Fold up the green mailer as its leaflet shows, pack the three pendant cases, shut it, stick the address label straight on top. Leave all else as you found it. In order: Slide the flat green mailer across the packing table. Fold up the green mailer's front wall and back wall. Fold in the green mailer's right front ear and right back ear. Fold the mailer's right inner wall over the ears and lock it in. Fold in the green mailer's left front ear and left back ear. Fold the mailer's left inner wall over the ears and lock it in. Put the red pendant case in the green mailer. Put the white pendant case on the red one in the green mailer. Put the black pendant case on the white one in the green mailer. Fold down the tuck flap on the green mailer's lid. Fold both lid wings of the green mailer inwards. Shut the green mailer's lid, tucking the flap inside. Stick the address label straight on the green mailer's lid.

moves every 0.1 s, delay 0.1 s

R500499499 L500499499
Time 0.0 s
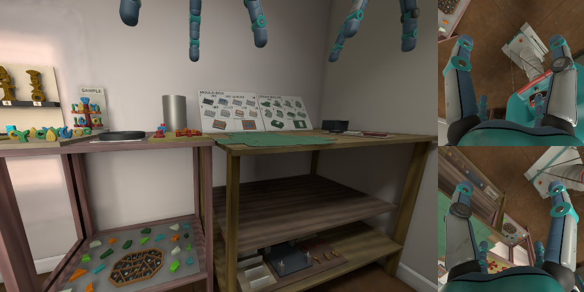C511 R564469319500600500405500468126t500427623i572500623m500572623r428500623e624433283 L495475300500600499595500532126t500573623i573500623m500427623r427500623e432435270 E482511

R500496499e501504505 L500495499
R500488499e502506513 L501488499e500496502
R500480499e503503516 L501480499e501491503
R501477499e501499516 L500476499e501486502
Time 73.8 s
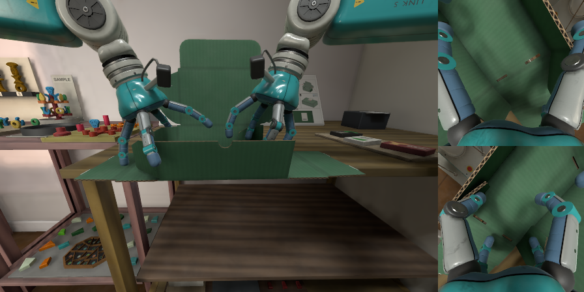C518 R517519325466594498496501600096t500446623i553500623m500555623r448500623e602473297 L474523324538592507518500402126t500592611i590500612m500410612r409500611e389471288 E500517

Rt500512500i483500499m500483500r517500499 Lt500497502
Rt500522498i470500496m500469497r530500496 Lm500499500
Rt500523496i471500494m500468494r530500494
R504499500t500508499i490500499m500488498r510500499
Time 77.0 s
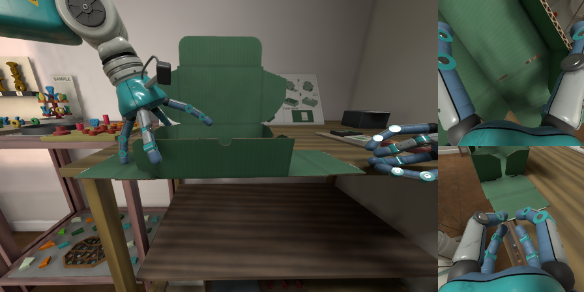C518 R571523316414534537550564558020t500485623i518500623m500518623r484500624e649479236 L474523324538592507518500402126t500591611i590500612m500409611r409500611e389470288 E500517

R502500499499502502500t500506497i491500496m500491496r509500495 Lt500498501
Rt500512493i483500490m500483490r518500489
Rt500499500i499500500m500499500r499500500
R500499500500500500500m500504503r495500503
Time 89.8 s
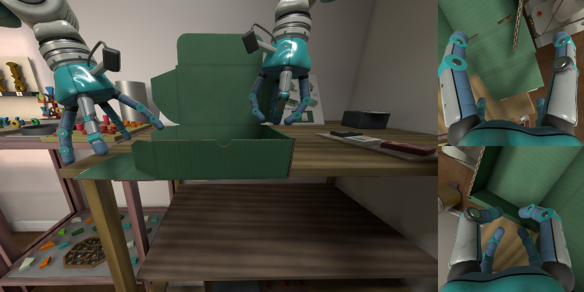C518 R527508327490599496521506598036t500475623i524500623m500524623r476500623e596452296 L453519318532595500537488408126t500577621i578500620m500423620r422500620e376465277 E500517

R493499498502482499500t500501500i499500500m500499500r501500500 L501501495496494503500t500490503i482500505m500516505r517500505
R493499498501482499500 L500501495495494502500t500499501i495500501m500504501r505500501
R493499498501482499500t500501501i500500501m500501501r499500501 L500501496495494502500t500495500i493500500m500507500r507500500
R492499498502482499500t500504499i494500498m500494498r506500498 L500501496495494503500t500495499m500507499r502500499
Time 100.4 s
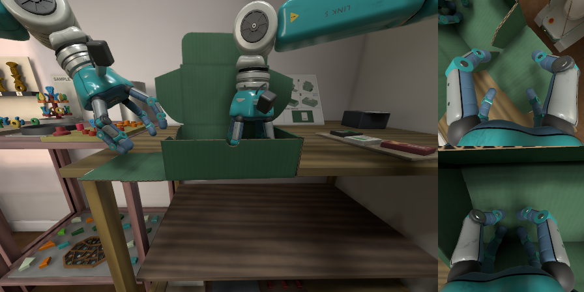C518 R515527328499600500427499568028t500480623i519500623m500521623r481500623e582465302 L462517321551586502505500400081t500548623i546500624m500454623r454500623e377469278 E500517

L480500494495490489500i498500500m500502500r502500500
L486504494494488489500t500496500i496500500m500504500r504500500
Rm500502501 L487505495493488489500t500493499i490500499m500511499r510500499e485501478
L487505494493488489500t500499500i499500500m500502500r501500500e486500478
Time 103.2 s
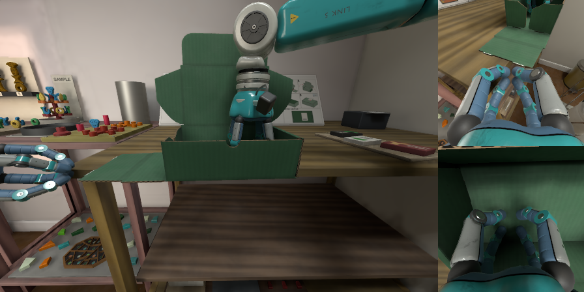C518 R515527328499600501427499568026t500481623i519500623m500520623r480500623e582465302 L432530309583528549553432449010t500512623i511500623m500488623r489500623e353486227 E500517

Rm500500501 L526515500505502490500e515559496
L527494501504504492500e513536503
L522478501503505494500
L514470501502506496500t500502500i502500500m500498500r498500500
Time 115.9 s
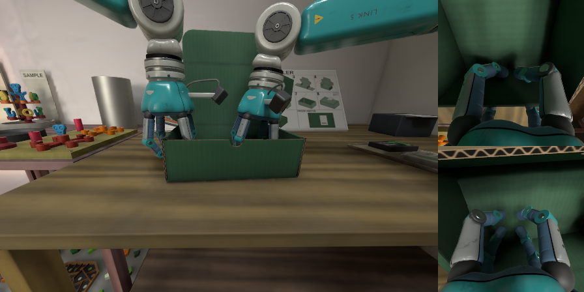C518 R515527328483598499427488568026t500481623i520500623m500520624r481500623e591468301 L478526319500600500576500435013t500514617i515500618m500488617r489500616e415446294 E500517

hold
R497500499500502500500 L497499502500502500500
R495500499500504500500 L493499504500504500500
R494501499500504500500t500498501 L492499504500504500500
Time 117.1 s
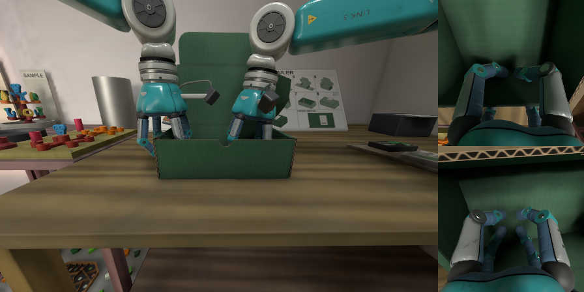C518 R512527328482598500432488572026t500481623i520500623m500520624r481500623e589468301 L475526321501600500572499430014t500515617i515500618m500488617r489500616e412447293 E500517

R500500498 L500497500500500499500t500487492i475500480m500522482r521500483
R502490497500500497500r497500501 L500497499500500499500t500492496i481500487m500516489r515500490
R504476496500499494500r497500501 L500497499500500498500t500503503i498500499m500499501r498500501
R506460495500498491500t500501500r499500500 L500492499t500511506i511500504m500486506r485500506
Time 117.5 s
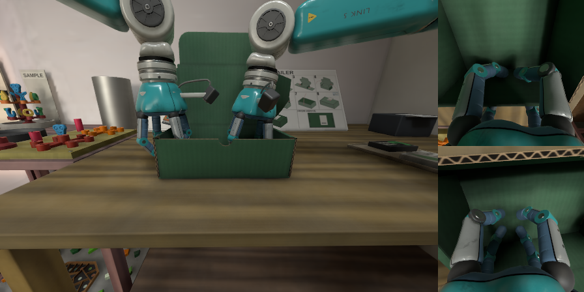C518 R513525327484599500431489572028t500478624i520500623m500520624r480500624e588467301 L475526321502600500572498430013t500515617i515500618m500488617r489500616e412447293 E500517

R508452495500499489500t500500499i502500500m500502499r499500499 L499486499500500498500t500515506i515500505m500481507r480500507
R512460495500505491500r500500499 L499477499500500496500t500513504i517500505m500480506r480500506
R515473495500512495500t500498499i503500500m500503499r498500499 L499471499500500495500t500506501i508500502m500491502r491500502
R517484495500516497500t500498500m500503500 L496471503500500495500t500501500m500498500r498500500
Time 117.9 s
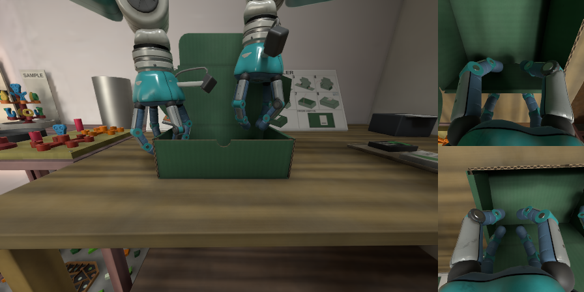C518 R517509326498600500432498573029t500478623i521500623m500521623r479500623e586456300 L475520321506600500572495430043t500529623i527500623m500472623r472500623e409445292 E500517

R517492496500518499500t500497501i504500501m500504501r496500500 L492477508500500496500i499500500
R516496497500518500500i503500500r497500500 L489490511500500497500
R516496497500518500500t500496500i504500500m500504500r496500500 L490502511500500497500
R517495497500519500500e514493493 L495510507
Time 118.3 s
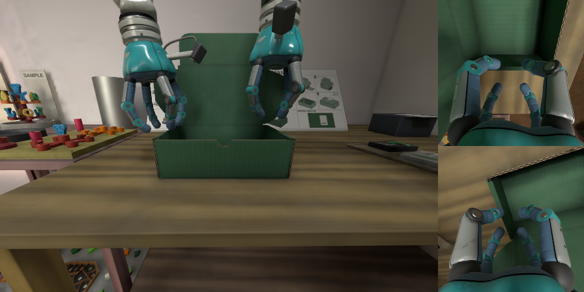C518 R524504325500600500452500588036t500476624i524500623m500524623r475500623e591453297 L472511324512599500571491430047t500530623i530500623m500470623r470500623e404444289 E500517

R516495496500518500500t500497500i503500500m500503500r497500500 L498512501
R516495496500518500500t500497500i503500500m500503500r497500500 L499513499
R516496498500518499500t500496500i504500500m500504500r496500500 L498514499
R515496499500518499500 L498513498i502500502
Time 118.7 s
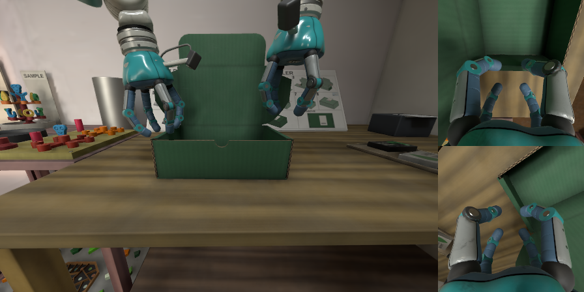C517 R531503323500600500479500598043t500472623i528500623m500528623r472500623e598450295 L471514327515599502571490430047t500530623i528500621m500470623r470500623e402446289 E500517

R515495498500518500500t500497500i504500500m500504500r496500500 L497511498i504500503
R516495498500518500500t500498500 L497505498i504500504e504499501
R516495497500518500500t500496500i504500500m500504500r496500500 L497498497i505500505
R516495497500518500500t500497500 L495487496498500500500t500499500
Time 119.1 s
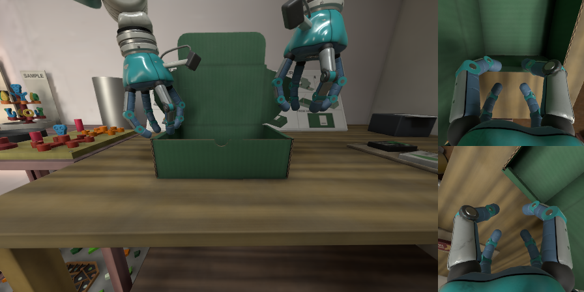C518 R538501323500600500506500600051t500468623i532500623m500532623r468500623e603449292 L471514327516599502571490430047t500530623i528500621m500470623r470500623e402446289 E500517

R516495497500518500500t500497500i504500500m500504500r496500500 L490476493499500497500t500501500i506500503m500498500r498500500
R515495496500518499500t500497500e511494491 L481466486500500491500t500502500i501500500
R516495496500518499500t500496500i504500500m500504500r496500500e511493490 L472463480500500486500i499500498
R515495496500518500500 L468464478499500483500
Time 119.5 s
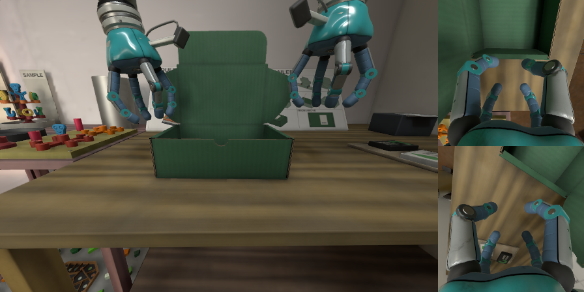C518 R545500321500600500533500594058t500464623i536500623m500536623r464500623e609447287 L466505323522598501570485430049t500531623i533500625m500469623r469500623e394443283 E500517

R516495497500518500500t500497500i504500500m500504500r496500500 L469466479499500484500
R517496497500518500500t500496500i504500500m500504500r496500500 L476472483500500487500
R516496497501518499500t500497500 L483480488500500491500
R512496497501514499500 L492489493
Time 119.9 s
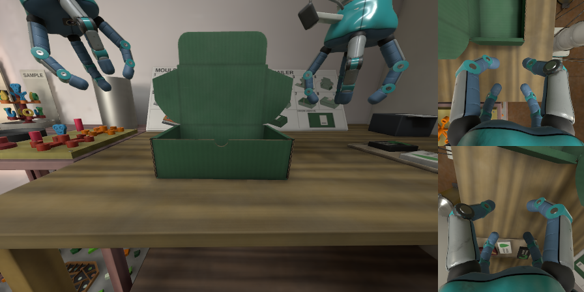C518 R552498321500600500555500584065t500461623i539500623m500539623r461500623e614445283 L455492316542591501566471430050t500532623i531500623m500468623r468500623e376444267 E500517

R508497498500509500500
R505498499500505500500
R502499499500502500500
hold
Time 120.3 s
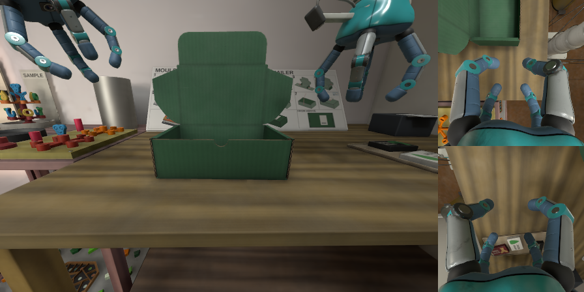C518 R556497320500600500570500572070t500458623i541500623m500541623r459500623e617445281 L452488313547588501564467430050t500532623i532500623m500468623r468500623e373444264 E500517

hold
R507499498500504500500t500498500i503500500m500503500r497500500
R515501496500508500500
R523503494500513500500t500498500r498500500
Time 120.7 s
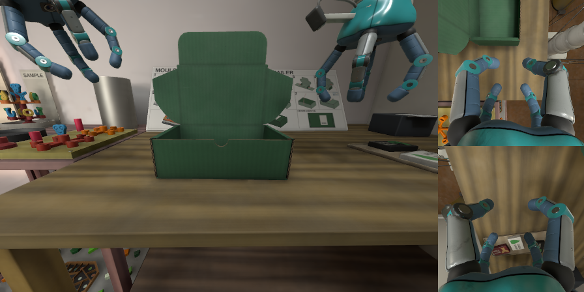C518 R558498320500600500571500570071t500458623i542500623m500542623r458500623e618445280 L452488313547588501564467430050t500532623i532500623m500468623r468500623e374444264 E500517

R528503493500516500500t500496500i504500500m500504500r496500500
R530503493500518500500e519500479
R530504493500518499500e517499479
R531503493500518499500
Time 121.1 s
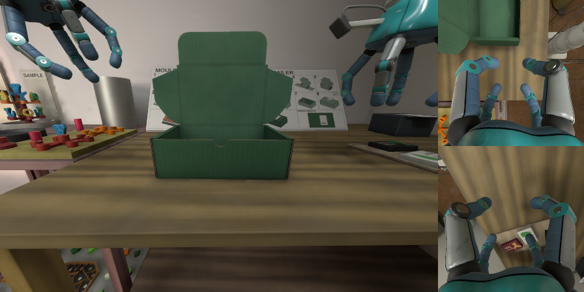C518 R569500318500600500585500552078t500454623i546500623m500546623r454500623e626446273 L452488313547588501564467430050t500532623i532500623m500468623r468500623e374444265 E500517

R531503492500517500500t500496500i504500500m500504500r496500500
R531504492500517500500
R530504493500518499500
R530504493500518499500t500499500m500501500r499500500
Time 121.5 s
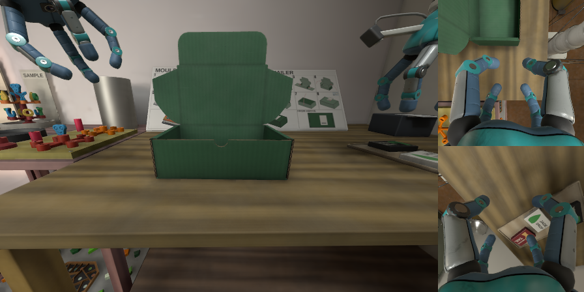C518 R583502315500600500596500528085t500451623i549500623m500549623r451500623e633447263 L452488313547588501564467430050t500532623i532500623m500468623r468500623e374444265 E500517

R530503493500517500500t500497500i504500500m500503500r497500500
R530503493500517500500m500503500r497500500
R531504493500518500500m500503500
R531504493500518499500i501500500
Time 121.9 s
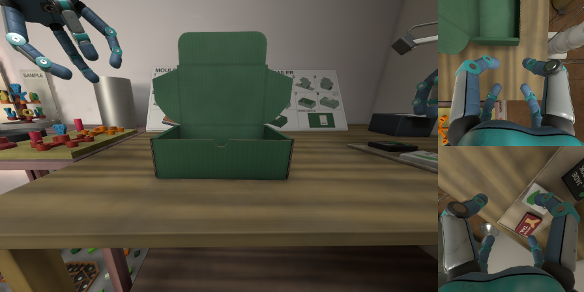C518 R596504313500600500600500501090t500448623i552500623m500551623r449500623e638449254 L452488313547588501564467430050t500532623i532500623m500468623r468500623e374444265 E500517

R530503493500517499500t500497500i503500500m500503500r497500500
R530503492500517500500
R529503493501517500500t500498500i502500500
R523503494501514499500
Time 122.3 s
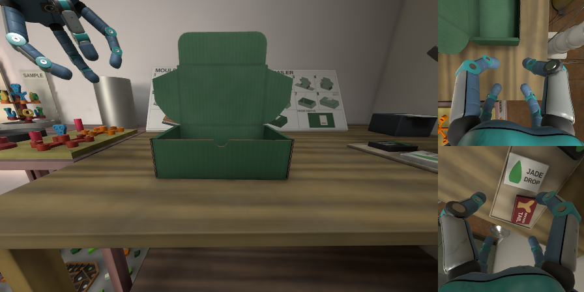C518 R608506310500600500598500478095t500446623i554500623m500554623r446500623e642451246 L452488313547588501564467430050t500532623i532500623m500468623r468500623e374444265 E500517

R516502496500509499500
R508500498500505500500
hold
hold
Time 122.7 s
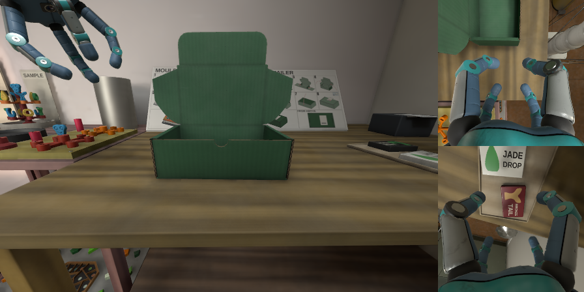C518 R617507309500600500592500460097t500445623i555500623m500555623r445500623e643451241 L452488313547588501564467430050t500532623i532500623m500468623r468500623e374444265 E500517

hold
hold
hold
R499499500
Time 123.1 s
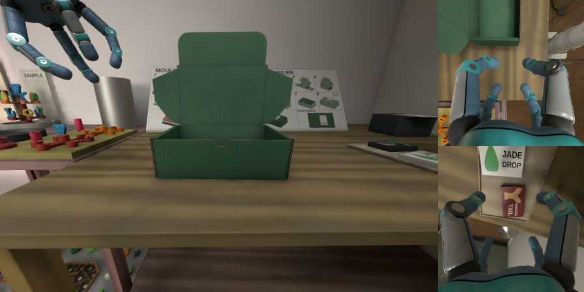C518 R617507309500600500591500459097t500445623i555500623m500555623r445500623e643451241 L452488313547588501564467430050t500532623i532500623m500468623r468500623e374444265 E500517

hold
hold
hold
R501509499500499500500t500502500i499500500m500499500r501500500
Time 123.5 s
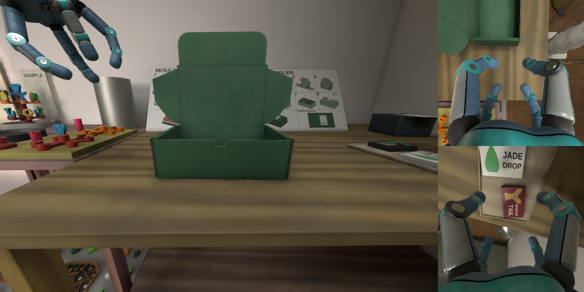C518 R617507309500600500592500460097t500445623i555500623m500555623r445500623e643451241 L452488313547588501564467430050t500532623i532500623m500468623r468500623e374444265 E500517

R503520500
R504530500t500501500
R503534500500499500500i499500500
R502529500
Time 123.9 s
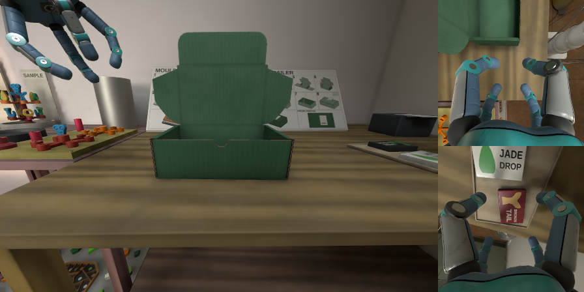C518 R618516309500600500592500461095t500446623i554500623m500554623r446500623e644453242 L452488313547588501564467430050t500532623i532500623m500468623r468500623e374444265 E500517

R501521500
R500513499e499499503
R500508499
hold
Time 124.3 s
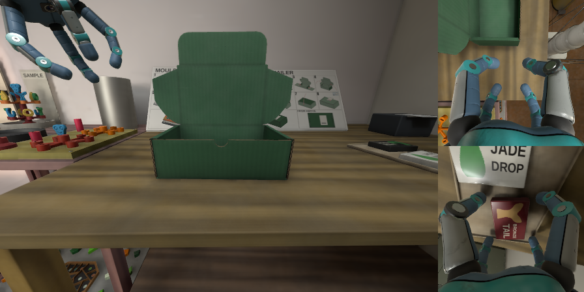C518 R618526309500600500592500461095t500446623i554500623m500554623r446500623e644454244 L452488313547588501564467430050t500532623i532500623m500468623r468500623e374444265 E500517

hold
R500499499t500504500i496500500m500496500r504500500
Rt500511500i488500500m500488500r512500500
Rt500511500i488500500
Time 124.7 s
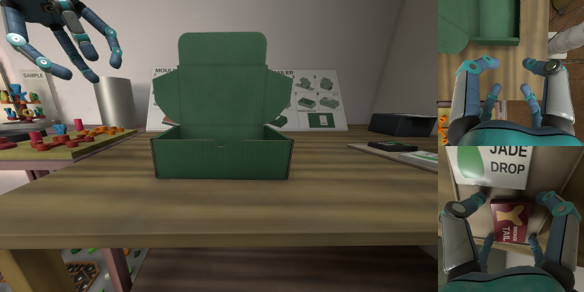C518 R618527309500600500592500461094t500446623i554500623m500553623r446500623e643454244 L452489313547588501564467430050t500532623i532500623m500468623r468500623e374444265 E500517

Rt500508500i488500500m500488500r512500500
Rt500497500i499500500m500499500r502500500
Ri495500499m500495499r505500499
Rt500502500i490500499m500490499r510500499
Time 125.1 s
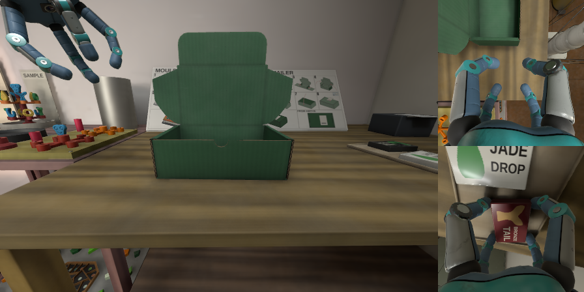C518 R618527309500600500592500461076t500455624i544500623m500544624r455500623e643454244 L452489313547588501564467430050t500532623i532500623m500468623r468500623e374444265 E500517

Rt500503500i490500499r511500499
R500497499m500491499
R500491499
R500483500
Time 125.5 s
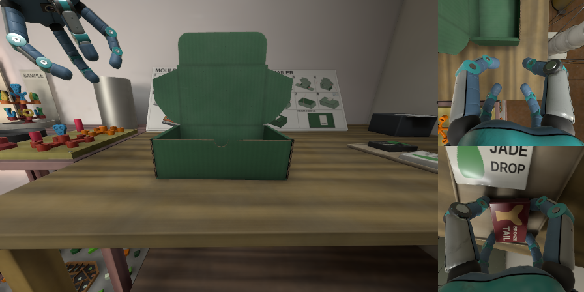C518 R618527309500600500592500461076t500453624i542500623m500542623r456500623e644454244 L452489313547588501564467430050t500532623i532500623m500468623r468500623e374444265 E500517

R500474500
R500468500
R500466500
R500466500
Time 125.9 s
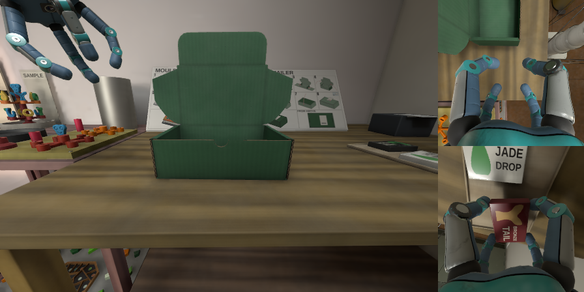C518 R618517309500600500592500461076t500453624i541500623m500542623r456500623e643453242 L452489313547588501564467430050t500532623i532500623m500468623r468500623e374444265 E500517

R500473499
R500481499
R500490500
hold
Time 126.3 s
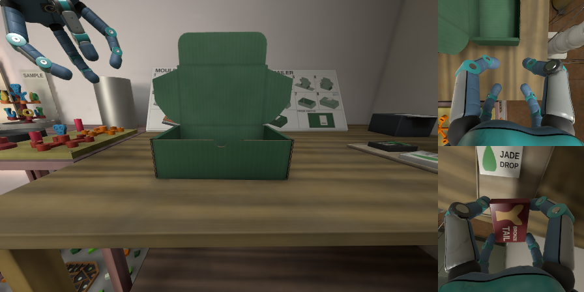C518 R618506309500600500592500461076t500453624i541500623m500542623r456500623e643451241 L452489313547588501564467430050t500532623i532500623m500468623r468500623e374444265 E500517

R500499499
hold
hold
Rm499491498
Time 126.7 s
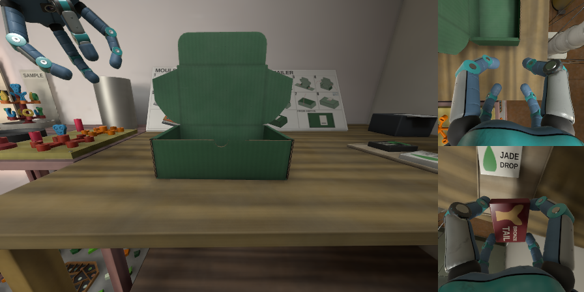C518 R618505309500600500592500461076t500453624i541500623m500542623r456500623e643451241 L452489313547588501564467430050t500532623i532500623m500468623r468500623e374444265 E500517

R493499500500498500500m499491498
R482498502500495500500m499491499
R468498505500491500500m499492499
R456498506500487500500m499492499
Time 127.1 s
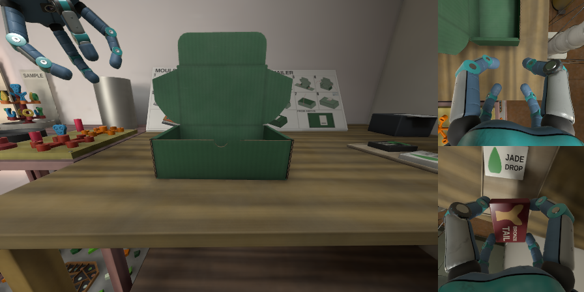C518 R616506309500600500593500463075t500453624i541500623m500542623r456500623e643451243 L452489313547588501564467430050t500532623i532500623m500468623r468500623e374444265 E500517

R450498507500485500500m499491499e488493529
R449498507500484500500m499491499
R448498508500484501500m499491499
R448498508500485501500m499491499
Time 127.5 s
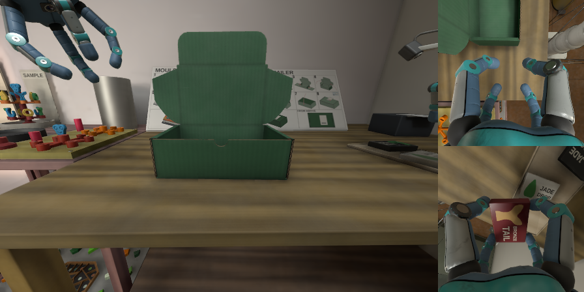C518 R594505312501600500599499486075t500453624i541500623m500542623r456500623e638448255 L452488313547588501564467430050t500532623i532500623m500468623r468500623e374444265 E500517

R449498507500485500500m499491499
R449498507500485500500m498491499e474494535
R448498507500484501500m498491499e471494534
R448498507500484501500m498491499e468496533
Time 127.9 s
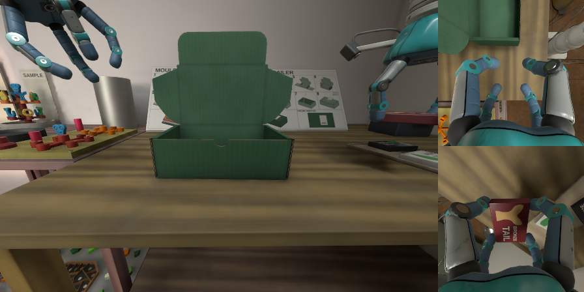C518 R571505316501600499600499509075t500453624i541500623m500542623r456500623e627447271 L452488313547588501564467430050t500532623i532500623m500468623r468500623e374444264 E500517

R449498507501485500500m498491499
R449498508501485500500m498491499
R448498507500485501500m498491499
R449498507500484501500m498491499
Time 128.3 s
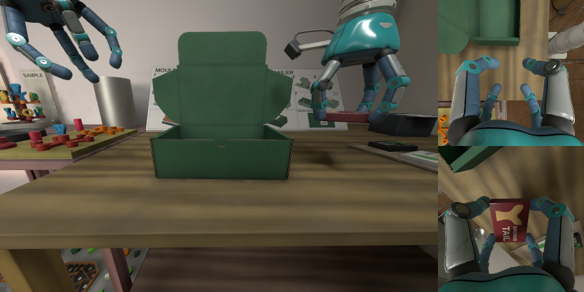C518 R551505318501600500596499529075t500453624i541500623m500542623r456500623e612445285 L452489313547589501564467430050t500532623i532500623m500468623r468500623e374444264 E500517

R448498507500484500500m498491499e457500522
R448498507500485500500m498492499e453499519
R448498507500485501500m498492499
R448498507500484501500m498491499
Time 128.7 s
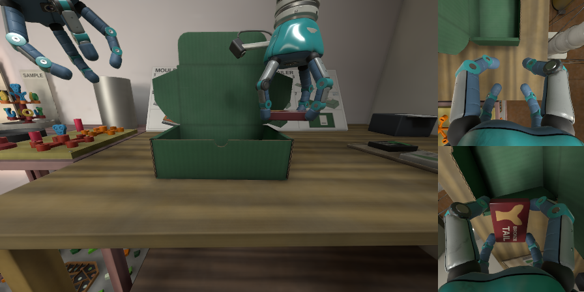C518 R526504322501600500585500553075t500453624i541500623m500542623r456500623e592446295 L452489313547589501564467430050t500532623i532500623m500468623r468500623e374444264 E500517

R454504507501486500500m498491499
R464516505501490500500m498492499
R475528504500494501500i493500499m498492499
R486536504m498492499
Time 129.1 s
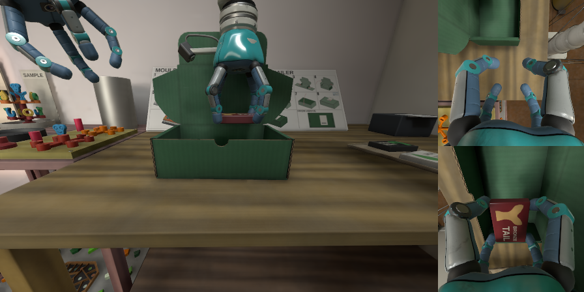C518 R506508325501600500572500569075t500453624i541500623m500542623r456500623e573450300 L452488313547588501564467430050t500532623i532500623m500468623r468500623e374444265 E500517

R493537503m498492499
R497531502501500500500m498492499
R498521501m498492499
R499512500m498492499
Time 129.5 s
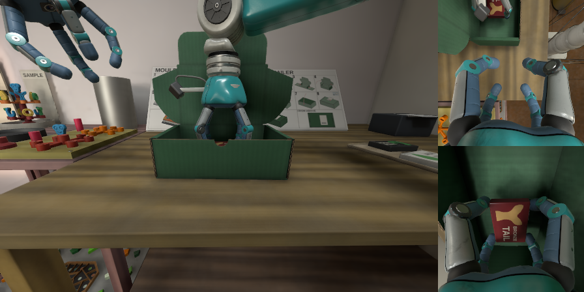C518 R501523326500600500571500571075t500453624i541500623m500542623r456500623e569459302 L452488313547588501564467430050t500532623i532500623m500468623r468500623e374444264 E500517

R500505499t500501500i497500500m499496500r506500500
R501501499t500501500i499500500m500499500r501500500
Rt500498500i502500500m500501500r499500500
Rt500497500i503500500m500503500r497500500
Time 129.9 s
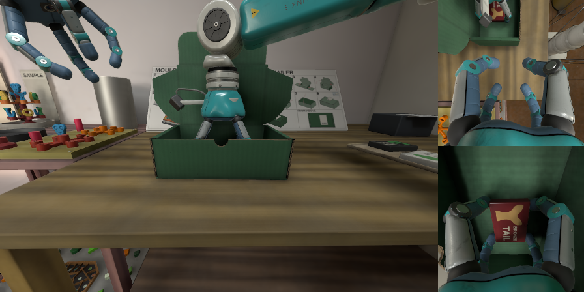C518 R501527327500600500571500571076t500453624i542500623m500543623r455500623e568461302 L452488313547588501564467430050t500532623i532500623m500468623r468500623e374444264 E500517

Rt500496500i504500500m500504500r496500500
Rt500493500i511500500m500510500r492500500
Rt500495500i509500500
Rt500498500m500506500
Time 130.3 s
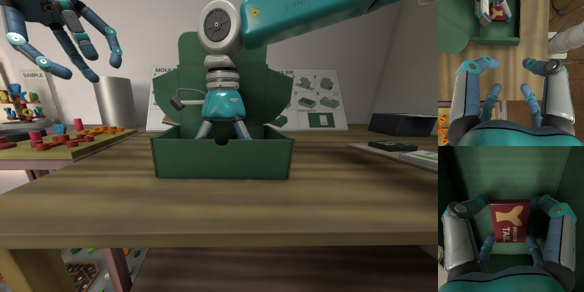C518 R501527327500600500571500571086t500449624i547500623m500548623r451500624e568461302 L452488313547588501564467430050t500532623i532500623m500468623r468500623e374444264 E500517

hold
hold
R501493499
R502483498
